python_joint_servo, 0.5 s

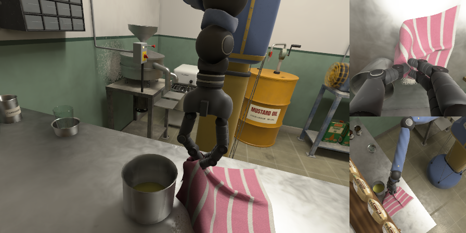R joints 93 11 -112 61 -65 9 56, 993 -24 997, 11 7 -99, 5 100 7, 0, tips 0 -7 173, 15 10 177, -15 10 177. Torso joints 854. Camera 1388 -3 1288, -88 -22 -43, -28 96 9
arm.servo_j([1.620, 0.196, -1.952, 1.064, -1.139, 0.164, 0.970])
arm.gripper.move(0.000)
arm.move_thumb(0.000, -0.007, 0.173)
arm.move_index(0.015, 0.010, 0.177)
arm.move_middle(-0.015, 0.010, 0.177)
torso.move(0.854)

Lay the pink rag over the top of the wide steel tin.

arm.servo_j([1.649, 0.203, -1.940, 1.066, -1.172, 0.184, 0.961])
arm.move_thumb(0.000, -0.004, 0.172)
arm.move_index(0.015, 0.005, 0.174)
arm.move_middle(-0.015, 0.005, 0.175)
